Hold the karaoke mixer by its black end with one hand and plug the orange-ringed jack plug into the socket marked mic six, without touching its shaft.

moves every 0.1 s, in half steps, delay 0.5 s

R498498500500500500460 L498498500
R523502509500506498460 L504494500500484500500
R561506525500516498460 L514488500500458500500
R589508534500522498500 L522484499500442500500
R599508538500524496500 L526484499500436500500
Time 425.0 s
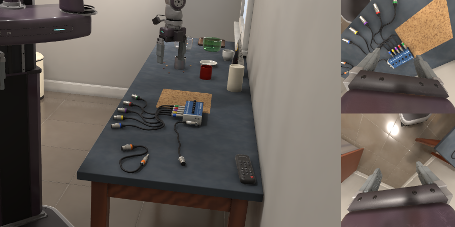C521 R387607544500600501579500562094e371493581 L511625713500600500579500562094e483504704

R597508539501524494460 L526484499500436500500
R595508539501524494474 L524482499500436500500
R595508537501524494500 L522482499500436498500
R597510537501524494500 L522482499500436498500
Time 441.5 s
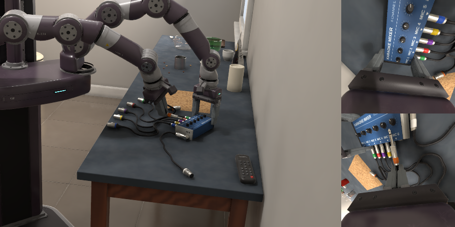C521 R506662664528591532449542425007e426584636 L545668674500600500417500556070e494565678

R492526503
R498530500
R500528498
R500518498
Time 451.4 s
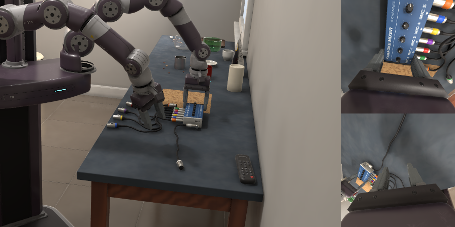C521 R499653623529592527434540436050e421567616 L538668706500600500401500511070e490562697

L496468498
L496444502
L495430509
L488430516
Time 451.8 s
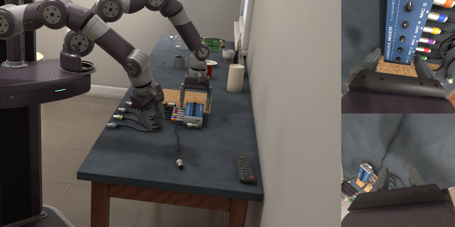C521 R499653623529592527434540437050e421567616 L538669707500600500401500511092e490562697

L483430524
L483436528
L488462518
L495486507
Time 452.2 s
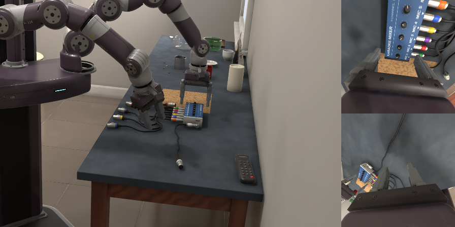C521 R499653623529592527433540437050e421567615 L538663707501600500401501511092e487558697

hold
hold
hold
hold
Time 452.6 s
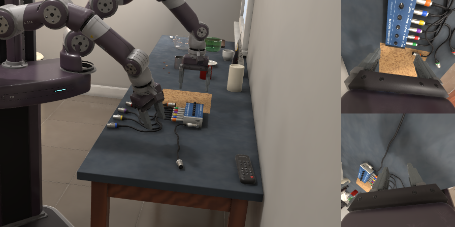C521 R499653623529592527433540437050e421567616 L535649711501600500401501511092e481550698

hold
hold
hold
hold
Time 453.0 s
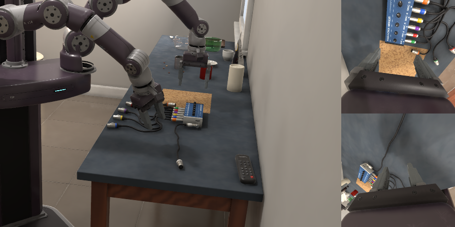C521 R499653623529592527433540437050e421567615 L535647712500600500401500511092e480549698

hold
hold
hold
hold
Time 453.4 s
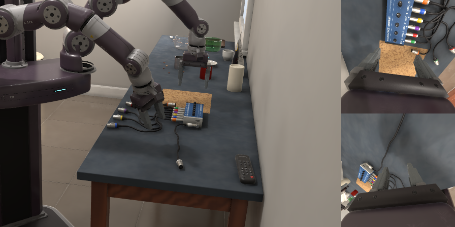C521 R499653623529592527434540437050e421567616 L535647712500600500401500511092e480549698

hold
hold
hold
hold
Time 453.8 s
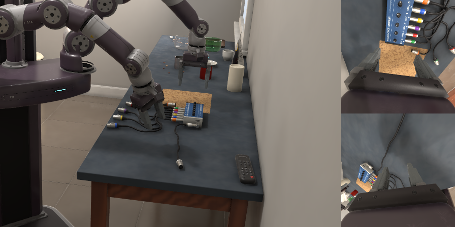C521 R499653623529592527434540437050e421567616 L535647712500600500401500511092e480549698

done
